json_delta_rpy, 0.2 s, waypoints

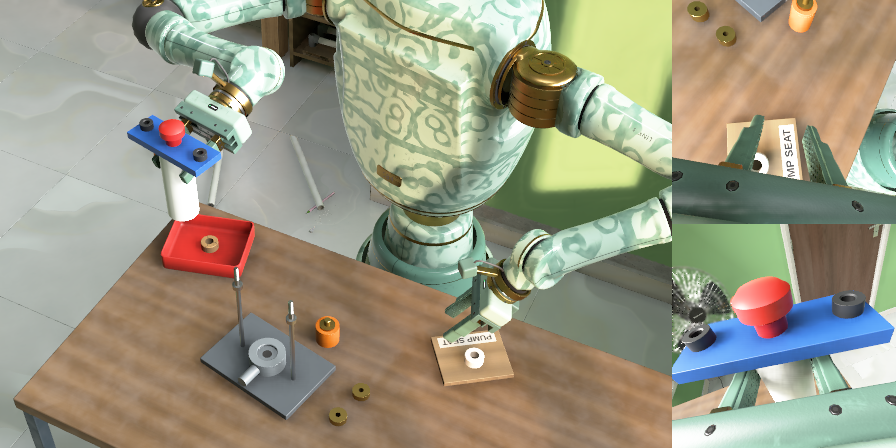R 584 -82 354, 95 7 -31, 6 -100 -1, 48. L 343 298 77, 33 -47 -82, -83 -56 -1, 44. Base. Camera 1299 878 1394, -53 -47 -70, -67 74 1

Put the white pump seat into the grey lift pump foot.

{"right": {"position": {"x": -0.1, "y": -0.2, "z": 0.6}, "rotation": {"roll": 0.0, "pitch": -0.1, "yaw": 0.0}, "grip": 0.36}, "left": {"position": {"x": -11.1, "y": 48.4, "z": -4.0}, "rotation": {"roll": 0.2, "pitch": 0.1, "yaw": -0.2}}, "base": {"forward": 0.0, "left": -0.1, "turn_left": 0.0}}
